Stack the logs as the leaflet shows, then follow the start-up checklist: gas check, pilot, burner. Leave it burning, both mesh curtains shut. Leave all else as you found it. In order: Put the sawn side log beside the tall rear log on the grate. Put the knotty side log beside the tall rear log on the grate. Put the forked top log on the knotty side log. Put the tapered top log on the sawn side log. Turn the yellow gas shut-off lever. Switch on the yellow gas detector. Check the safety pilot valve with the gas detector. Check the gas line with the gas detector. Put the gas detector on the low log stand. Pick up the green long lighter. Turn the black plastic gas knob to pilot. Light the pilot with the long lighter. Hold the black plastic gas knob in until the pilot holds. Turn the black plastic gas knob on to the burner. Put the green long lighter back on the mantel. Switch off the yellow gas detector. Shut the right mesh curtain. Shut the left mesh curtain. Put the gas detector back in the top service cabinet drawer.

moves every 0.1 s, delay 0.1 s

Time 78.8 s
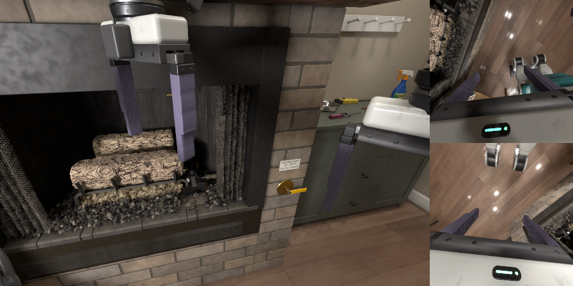C527 R559559300500600500423500564128e591504233 L476537325500600500577500436128e408487297 E540527

hold
B499500500
B495500500
B489500500
B483500501
B478500501
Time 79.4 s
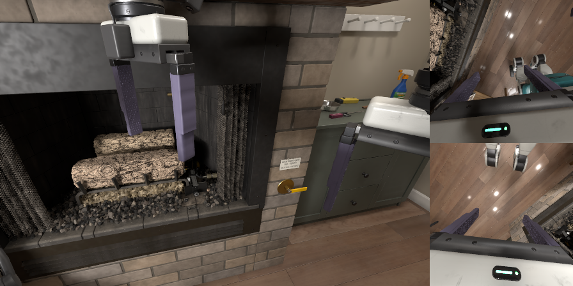C527 R559559300500600500423500564128e591504233 L476537325500600500577500436128e408487297 E540527

B473500501
B468500501
B463500501
B458500501
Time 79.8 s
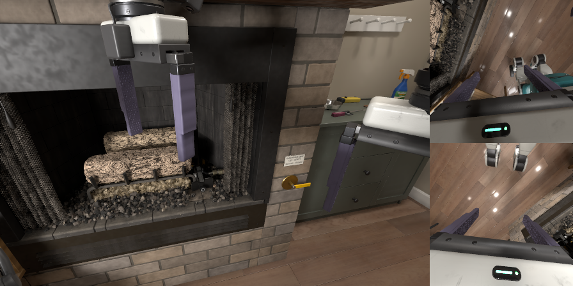C527 R559559300500600500423500564128e591504233 L476537325500600500577500436128e408487297 E540527

B454500502
B450500502
B446500502
B442500502
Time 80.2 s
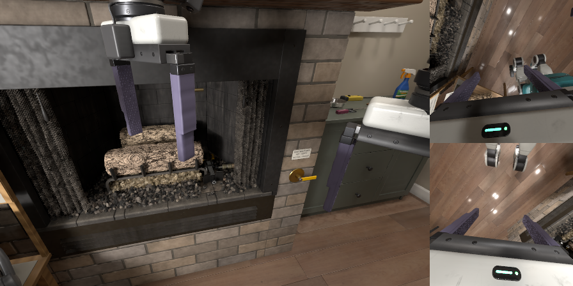C527 R559559300500600500423500564128e591504233 L476537325500600500577500436128e408487297 E540527

B439500502
B437500502
B434500502
B432500502
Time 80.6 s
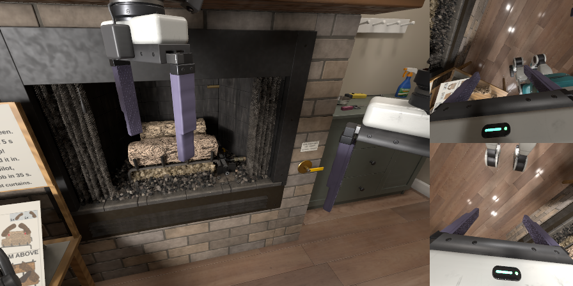C527 R559559300500600500423500564128e591504233 L476537325500600500577500436128e408487297 E540527

B430500502
B429499502
B428499502
B427500503
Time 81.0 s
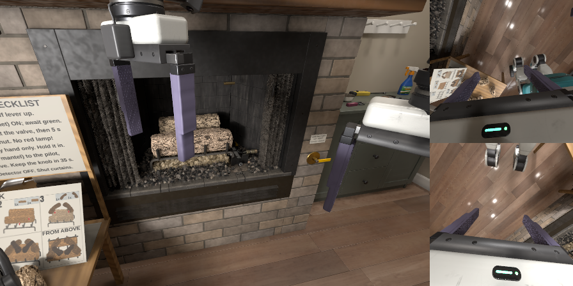C527 R559559300500600500423500564128e588504230 L476537325500600500577500436128e406487294 E540527

B426500503
B427500502
B428500502
B429500502
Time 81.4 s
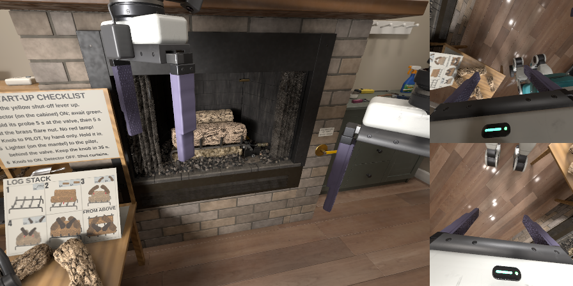C527 R559559300500600500423500564128e591504233 L476537325500600500577500436128e409487297 E540527

B430500503
B432500503
B435500502
B438500502
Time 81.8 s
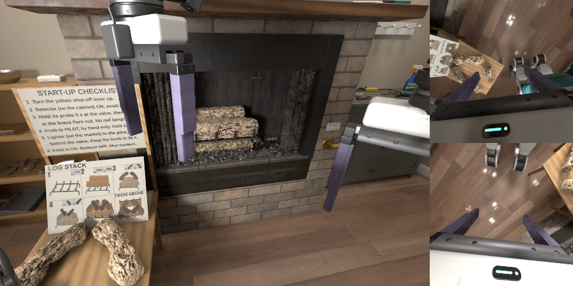C527 R559559300500600500423500564128e589504231 L476537325500600500577500436128e406487294 E540527

B440500502
B443500502
B447500501
B451500501
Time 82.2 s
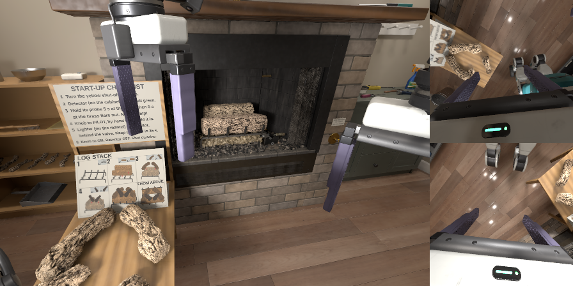C527 R559559300500600500423500564128e591504233 L476537325500600500577500436128e409487297 E540527

B456499502
B460499502
B464500501
B469501501
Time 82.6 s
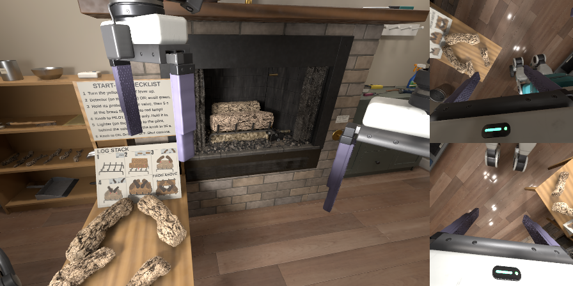C527 R559559300500600500423500564128e591504233 L476537325500600500577500436128e408487297 E540527

B475500501
B480500501
B485500500
B490500500
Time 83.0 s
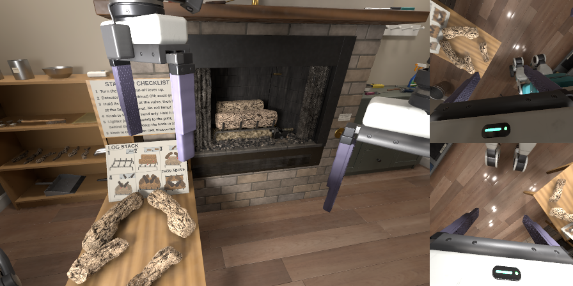C527 R559559300500600500423500564128e591504233 L476537325500600500577500436128e408488297 E540527

hold
B500500504
B503500513
B505500525
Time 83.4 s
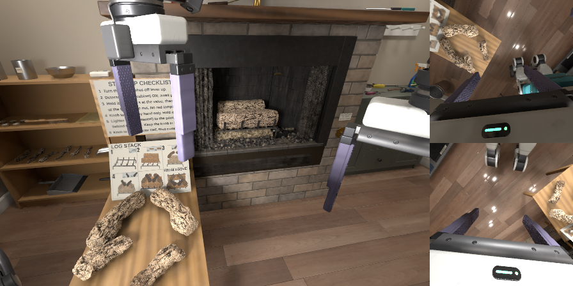C527 R559559300500600500423500564128e591504233 L476537325500600500577500436128e408487297 E540527

L499500500 B508500535
R499500501 B510500545
B512501554
L499500500 B514501561
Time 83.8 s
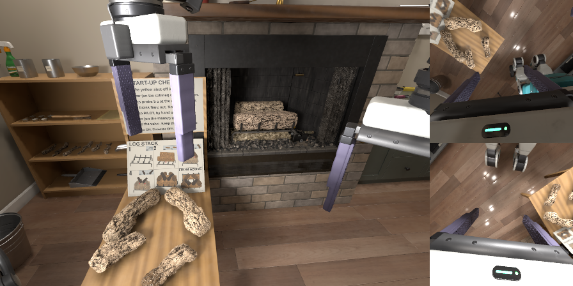C527 R559559300500600500423500564128e591504233 L476537325500600500577500436128e408488297 E540527

B516501567
B517501572
B517501576
B517501578
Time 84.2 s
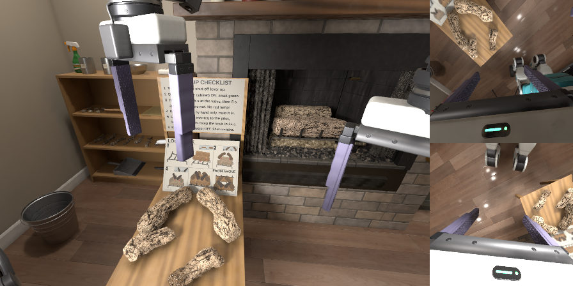C527 R559559300500600500423500564128e590504233 L476537325500600500577500436128e408488297 E540527

R499500500 B517502577
B517502575
B517501573
B516501569
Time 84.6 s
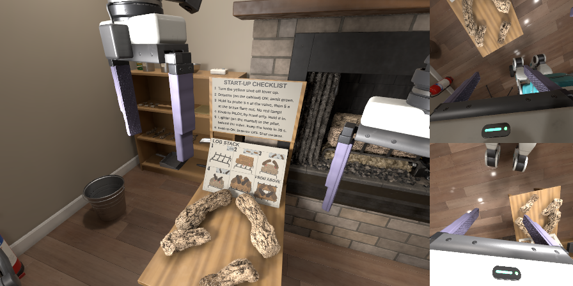C527 R559559300500600500423500564128e590504233 L476537325500600500577500436128e408488297 E540527

B514501562
B512500554
B510500546
R501500499 B508500537
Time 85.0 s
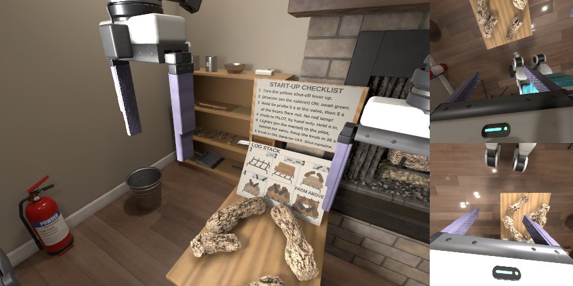C527 R559559300500600500423500564128e591504233 L476537325500600500577500436128e408488297 E540527

B506500526
R501500500 L501500500 B504500515
B504500508
R501500499 B512500513
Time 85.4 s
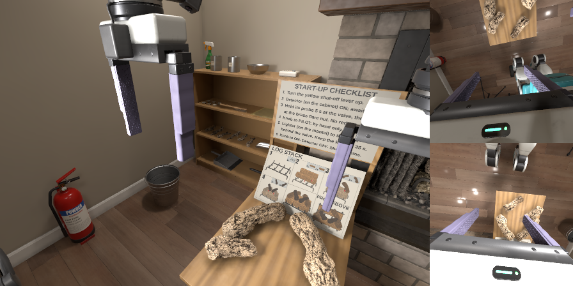C527 R559559300500600500423500564128e591504234 L476537325500600500577500436128e408488297 E540527

B527501528
R500501502 B539502540
B540502542
B531501532
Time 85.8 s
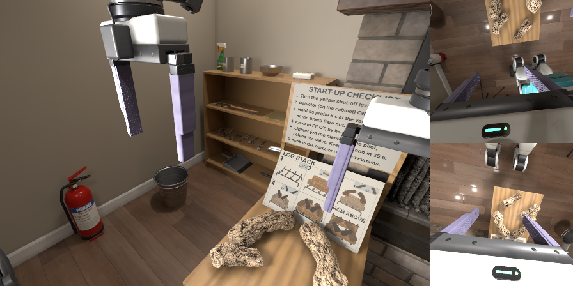C527 R559559300500600500423500564128e591504233 L476537325500600500577500436128e408488297 E540527

B515500516
R500499498
hold
hold
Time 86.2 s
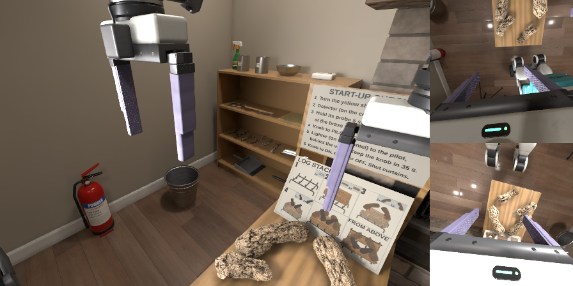C527 R559559300500600500423500564128e591504233 L476537325500600500577500436128e408487297 E540527

hold
hold
hold
R500501500 L500501500
R500505500e500505500 L500505500e500505500
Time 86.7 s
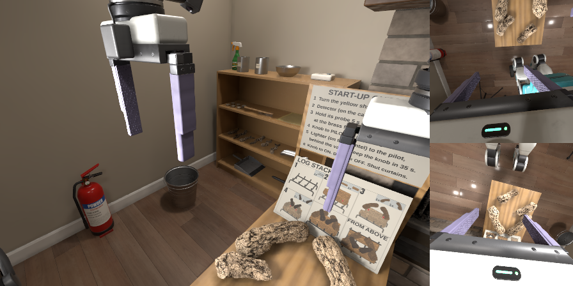C527 R559559300500600500423500564128e591504233 L476537325500600500577500436128e408487297 E540527

R500510500e500511500 L500510500e500511500
R500516500e500516500 L500515500e500516500
R500520500e500519500 L500520500e500519500
R500525500e501522500 L500525500e499522501
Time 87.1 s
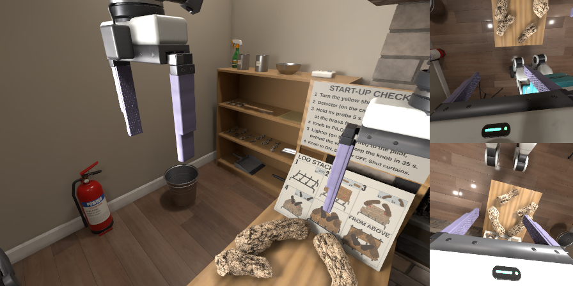C527 R559559300500600500423500564128e591503233 L476537325500600500577500436128e408487297 E540527

R500525500e501523500 L500526500e499523501
R500524500e501523500 L500524500e499522501
R500520500e500521500 L500519500e500520500
R500519500e500519500 L500518500e500520500
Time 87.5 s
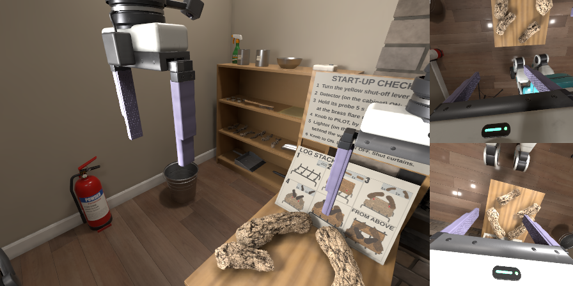C527 R559561300500600500423500564128e591504233 L476539325500600500577500436128e408487297 E540527

R500519500e500519500 L500520500e500520500
R500519500e500520500 L500520500e500519500
R500520500e500520500 L500520500e500519500
R500519500e500519500 L500519500e500519500
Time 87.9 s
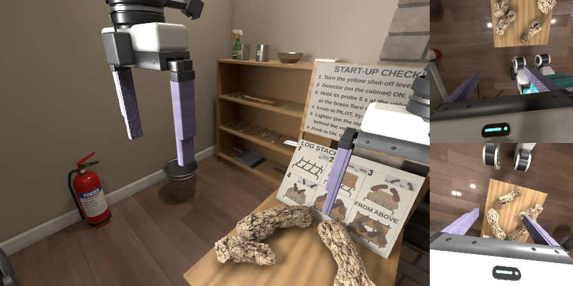C527 R559560300500600500423500564128e591504233 L476539325500600500577500436128e408487297 E540527

R500518500e499518500 L500518500e501519500
R500518500e499519500 L500518500e501519500
R500521500e500520500 L500520500e500520500
R500520500e500520500 L500520500e500520500
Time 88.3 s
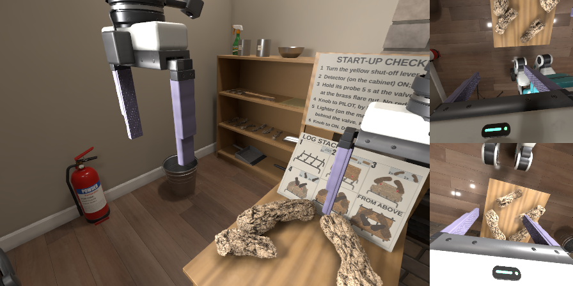C527 R559560300500600500423500564128e591503233 L476539325500600500577500436128e408487297 E540527

R500519500e500520500 L500520500e500520500
R500519500e500520500 L500519500e500520500
R500520500e500520500 L500519500e500520500
R500519500e500520500 L500518500e501519500
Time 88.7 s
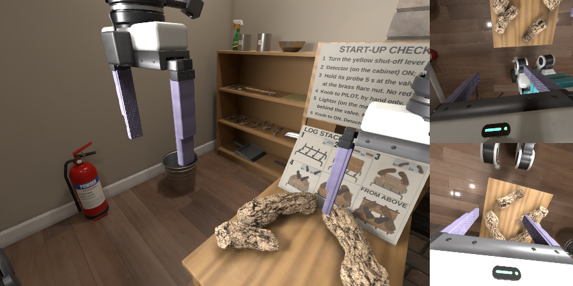C527 R559560300500600500423500564128e591503233 L476539325500600500577500436128e408487297 E540527

R500515500e499518500 L500515500e502518499
R500509500e498513500 L500510500e502513498
hold
hold
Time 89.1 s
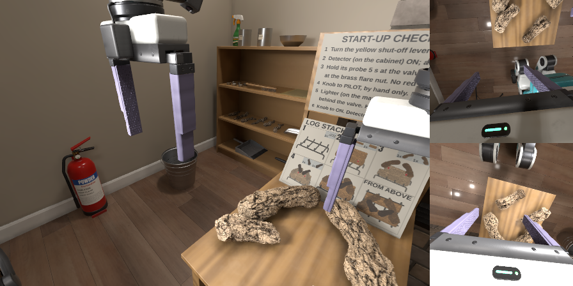C527 R559558300500600500423500564128e591504233 L476537325500600500577500436128e408487297 E540527

R500501500
hold
hold
E498501
E481507
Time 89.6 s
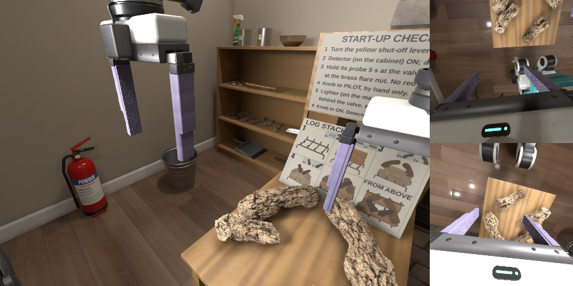C527 R559559300500600500423500564128e591504233 L476537325500600500577500436128e408487297 E540527

E452519
E420531
E399540
E396541
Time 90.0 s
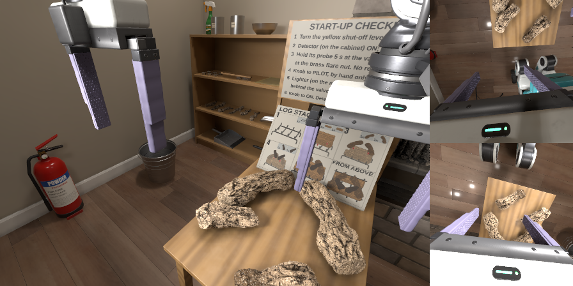C531 R546557309500600500414500550128e589503248 L460536320500600500586500450128e398486281 E530530

E412535
E444522
hold
hold
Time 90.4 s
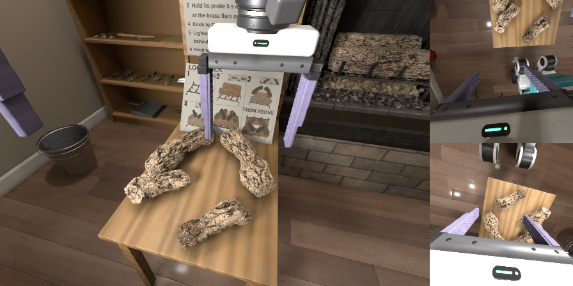C540 R511554322500600500401500512128e574499284 L428532298500600500599500488128e386483238 E507540

hold
hold
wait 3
L501501501
L502501503501499498500
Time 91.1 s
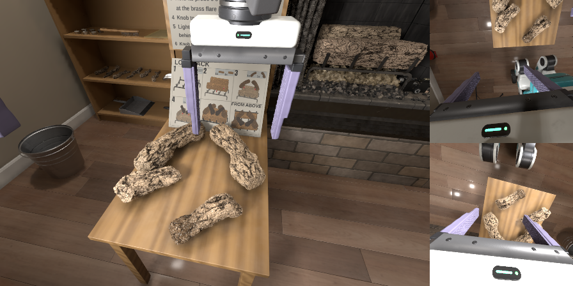C540 R509554323500600500400500510128e573499285 L426532296500600500600500490128e386483236 E506540

L503502505502498496500
L505503508503498493500
L507504510504497491500e493507498
L509504513504496490500e492508497
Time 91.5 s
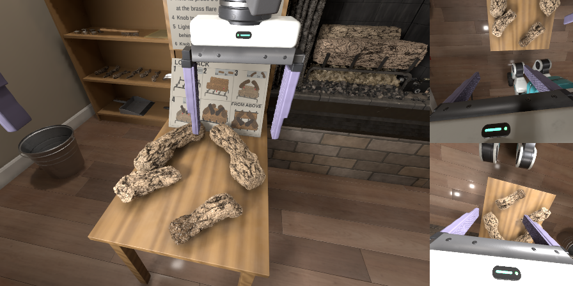C540 R509554323500600500400500510128e573499285 L428533299508600503599492493128e384485236 E506540

L511504516505495488500e490511499
L513503519506494485500e488514498
L514501522507493483500e487516498
L515500524507492481500e486518499
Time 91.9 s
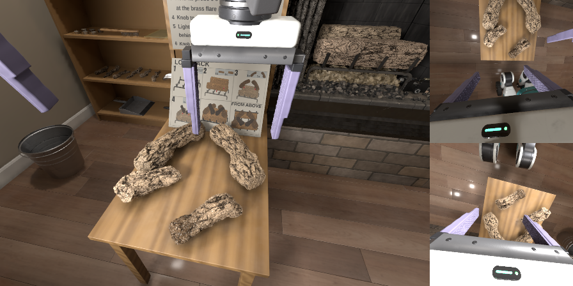C540 R509554323500600500400500510128e573499285 L433535307527595513596473500128e380489235 E506540

L515497527507491479500e485521499
L516494529507489477500e484523500
L515491532507488476500e484526500
L514487534507488474500e485527501
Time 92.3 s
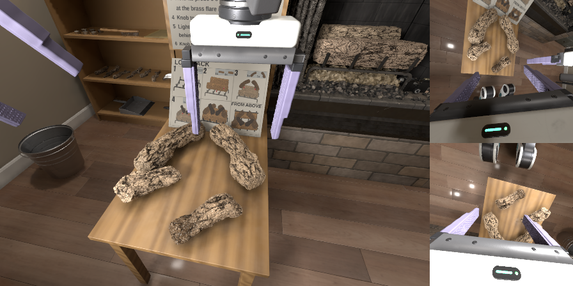C540 R509554323500600500400500510128e573499285 L441532321556577530578439510128e372501235 E506540

L512484536506487472500e485531502
L508481537506486470500e485534503
L504479538505485469500e487535504
L500478539503484468500e489536507
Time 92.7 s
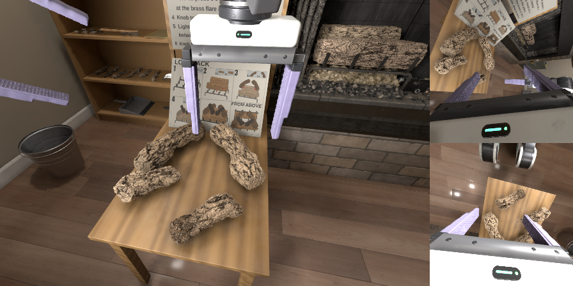C540 R509554323500600500400500510128e573499285 L445526335574548547546413516128e367511236 E506540

L495478540502484467500e491538510
L491480540501484466500e493538511
L486484540499484465500
L482488540498484465500
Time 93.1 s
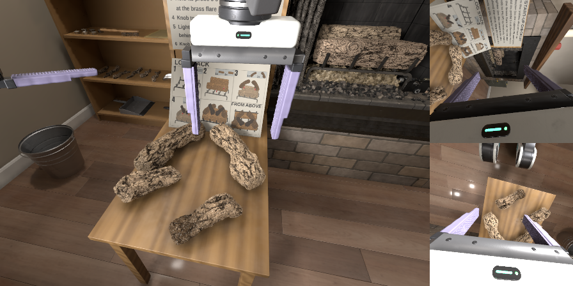C540 R509554323500600500400500510128e573499285 L442517352575508566494402520128e363527240 E506540

L480493539497483465500
L479499537495484465500
L478505534493485465500
L479511531492485465500
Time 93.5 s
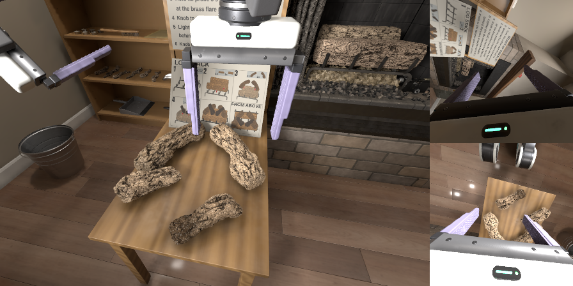C540 R509554323500600500400500510128e573499285 L433515369553478582440422518128e364545247 E506540

L482515528491485466500e511530521
L484519524489486466500e513525522
L486519519488487465500e515524523
L489520514487489463500e517522523
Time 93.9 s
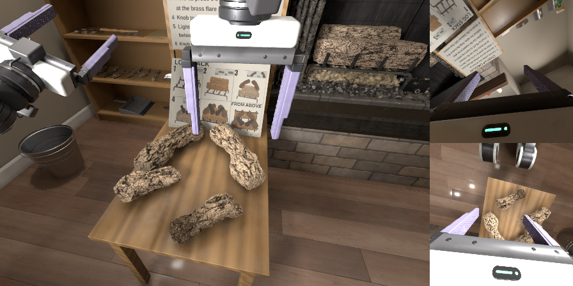C540 R509554323500600500400500510128e573499285 L426522380520472594406466510128e369559257 E506540

L492515509487491459500e517517524
L495509504487494453500e517510525
L498504499488496449500e514503523
L499501497490497448500e511497520
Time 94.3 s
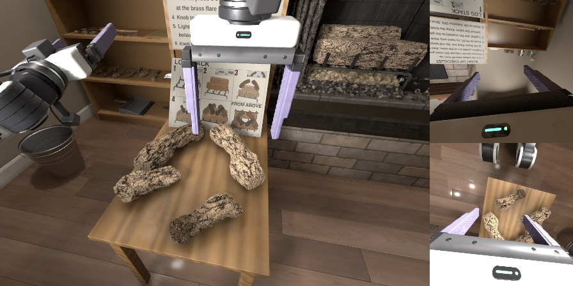C540 R509554323500600500400500510128e573499285 L423527383493490599410543498128e378566270 E506540

L501502497491498451500e509495517
L504505498491499454500e508495514
L506510500490499455500e508496513
L508516502488499457500e507495512
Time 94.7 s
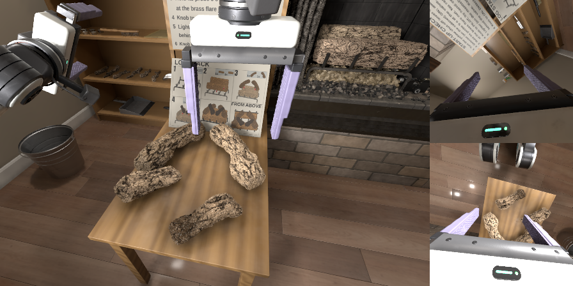C540 R509554323500600500400500510128e573499285 L424529382491508599453588489128e381565275 E506540

L510523504486498460500e507496511
L513529505484497461500e508497511
L517536505482496463500e509499511
L520541504480496465500e511501511
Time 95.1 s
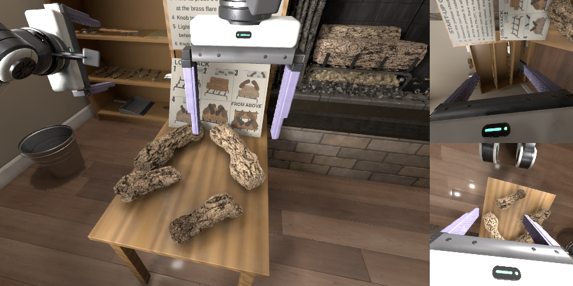C540 R509554323500600500400500510128e573499285 L431542384501537593519591464128e385563281 E506540

L522543503479495467500e511501510
L524543500478494470500e511501510
L525542497478494473500e511502510
L525538495479494476500e510502508
